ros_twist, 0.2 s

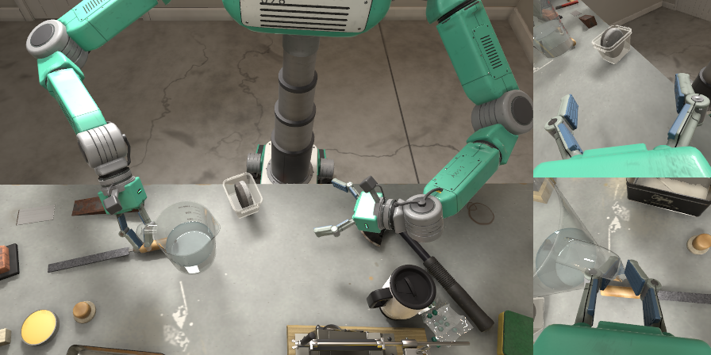R 626 -304 1020, 59 33 -74, 21 -94 -25, 11. L 491 80 993, -27 -87 -41, -96 29 1, 116. Base. Camera 933 -11 1794, -54 -5 -84, -9 100 0

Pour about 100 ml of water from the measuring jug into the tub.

right_twist: {linear: {x: 0.000, y: -0.002, z: -0.003}, angular: {x: 0.00, y: 0.00, z: 0.00}}
right_gripper: {position: 0.000}
left_twist: {linear: {x: 0.000, y: 0.000, z: 0.000}, angular: {x: 0.00, y: 0.00, z: 0.00}}
left_gripper: {position: 0.116}
cmd_vel: {linear: {x: 0.000, y: 0.000}, angular: {z: 0.00}}
